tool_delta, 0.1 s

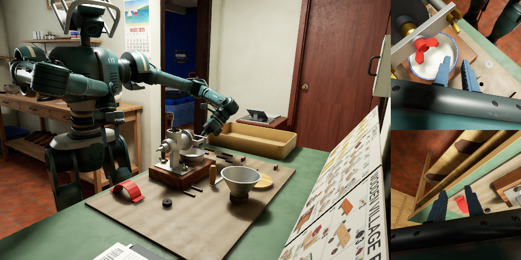R -310 324 941, 15 93 -33, 90 0 43, 33. L 13 342 1028, -65 72 -23, -7 24 97, 22. Base. Camera 450, 1 27 96, 100 -3 0

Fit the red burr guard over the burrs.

R500500500500500500500 L501500472500500500500 B500500500
